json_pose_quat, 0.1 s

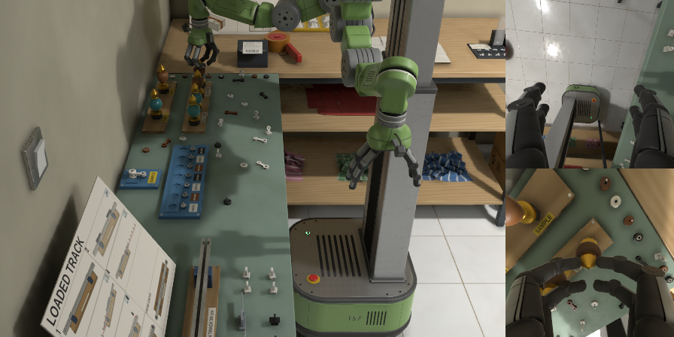R 535 -307 99, -1 -1 -100, -66 -75 1, 18, tips 18 -18 130, 18 16 129, -18 12 129, -18 -13 129. L 54 565 210, 0 0 -100, 100 7 0, 126, tips 18 74 147, 18 -74 147, -18 -74 147, -18 74 147. Base. Camera 348 1728 1016, 0 -83 -56, -100 0 -1
{"right": {"position": [0.535, -0.307, 0.099], "rotation": [0.005, 0.936, -0.353, -0.002], "gripper": 0.018, "thumb": [0.018, -0.018, 0.130], "index": [0.018, 0.016, 0.129], "middle": [-0.018, 0.012, 0.129], "ring": [-0.018, -0.013, 0.129]}, "left": {"position": [0.054, 0.565, 0.210], "rotation": [0.001, 0.683, 0.730, 0.001], "gripper": 0.126, "thumb": [0.018, 0.074, 0.147], "index": [0.018, -0.074, 0.147], "middle": [-0.018, -0.074, 0.147], "ring": [-0.018, 0.074, 0.147]}, "base": [0.000, 0.000, 0.000]}

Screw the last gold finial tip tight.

{"right": {"position": [0.543, -0.301, 0.099], "rotation": [0.005, 0.807, -0.591, -0.004], "gripper": 0.003, "thumb": [0.018, -0.013, 0.129], "index": [0.018, 0.009, 0.127], "middle": [-0.018, 0.009, 0.128], "ring": [-0.018, -0.009, 0.128]}, "left": {"rotation": [0.001, 0.683, 0.730, 0.000]}}
